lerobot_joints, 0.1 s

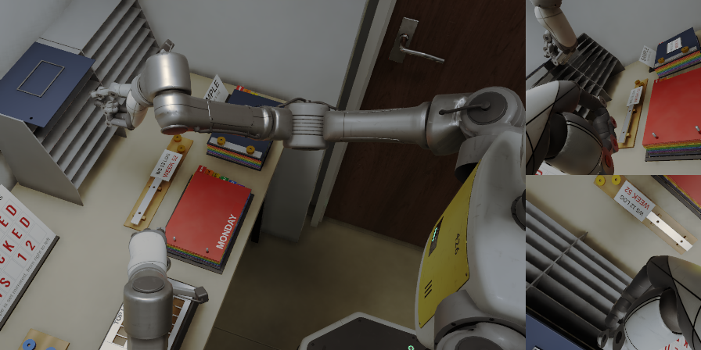R joints 55 16 -24 84 16 -91 -144, 851 -149 288, 98 0 -21, -21 0 -98, 0, tips 16 38 135, 17 62 136, 7 47 80, -11 43 71. L joints 82 62 -109 106 -12 -1 98, 618 90 161, 13 -23 -96, -49 83 -27, 0, tips 25 -68 94, 24 -59 110, 6 -43 69, -11 -41 63. Torso joints 777. Base. Camera 346 483 1128, 12 -56 -82, -95 -31 8
{"right_j1.pos": 55.1, "right_j2.pos": 15.5, "right_j3.pos": -23.9, "right_j4.pos": 83.9, "right_j5.pos": 15.6, "right_j6.pos": -90.7, "right_j7.pos": -143.8, "right_grip.pos": 0, "right_thumb_x.pos": 16.5, "right_thumb_y.pos": 38.3, "right_thumb_z.pos": 134.8, "right_index_x.pos": 17.0, "right_index_y.pos": 62.1, "right_index_z.pos": 136.0, "right_middle_x.pos": 6.6, "right_middle_y.pos": 47.0, "right_middle_z.pos": 80.0, "right_ring_x.pos": -10.9, "right_ring_y.pos": 43.4, "right_ring_z.pos": 71.5, "left_j1.pos": 82.1, "left_j2.pos": 61.8, "left_j3.pos": -109.5, "left_j4.pos": 106.3, "left_j5.pos": -12.1, "left_j6.pos": -0.9, "left_j7.pos": 98.4, "left_grip.pos": 0, "left_thumb_x.pos": 25.1, "left_thumb_y.pos": -67.8, "left_thumb_z.pos": 94.1, "left_index_x.pos": 23.9, "left_index_y.pos": -58.6, "left_index_z.pos": 110.3, "left_middle_x.pos": 5.9, "left_middle_y.pos": -43.3, "left_middle_z.pos": 69.4, "left_ring_x.pos": -10.9, "left_ring_y.pos": -41.1, "left_ring_z.pos": 63.0, "t1.pos": 776.9, "forward.pos": 0.0, "left.pos": 0.0, "turn_left.pos": 0.0}

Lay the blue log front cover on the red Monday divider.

{"right_j1.pos": 58.6, "right_j2.pos": 15.9, "right_j3.pos": -24.3, "right_j4.pos": 75.8, "right_j5.pos": 17.3, "right_j6.pos": -85.5, "right_j7.pos": -145.2, "right_grip.pos": 0, "right_thumb_x.pos": 16.7, "right_thumb_y.pos": 38.4, "right_thumb_z.pos": 134.8, "right_index_x.pos": 16.6, "right_index_y.pos": 61.9, "right_index_z.pos": 135.9, "right_middle_x.pos": 6.6, "right_middle_y.pos": 47.0, "right_middle_z.pos": 80.1, "right_ring_x.pos": -10.9, "right_ring_y.pos": 43.4, "right_ring_z.pos": 71.5, "left_j1.pos": 82.1, "left_j2.pos": 61.9, "left_j3.pos": -109.4, "left_j4.pos": 106.4, "left_j5.pos": -12.1, "left_j6.pos": -0.9, "left_j7.pos": 98.4, "left_grip.pos": 0, "left_thumb_x.pos": 24.1, "left_thumb_y.pos": -65.8, "left_thumb_z.pos": 104.1, "left_index_x.pos": 23.0, "left_index_y.pos": -50.1, "left_index_z.pos": 75.4, "left_middle_x.pos": 5.9, "left_middle_y.pos": -43.1, "left_middle_z.pos": 69.3, "left_ring_x.pos": -10.9, "left_ring_y.pos": -41.1, "left_ring_z.pos": 63.0, "t1.pos": 776.8, "forward.pos": -0.1, "left.pos": -0.1, "turn_left.pos": 0.0}
